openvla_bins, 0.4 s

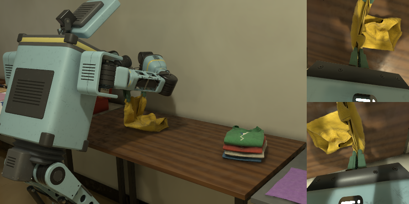R -56 -43 2013, -7 94 33, -76 -26 60, 4. L -137 -14 1914, 9 87 48, 76 26 -60, 5. Base. Camera 1408, -5 -97 -26

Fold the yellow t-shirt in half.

108 125 143 129 123 126 2 110 125 142 128 124 126 15 127 113 124
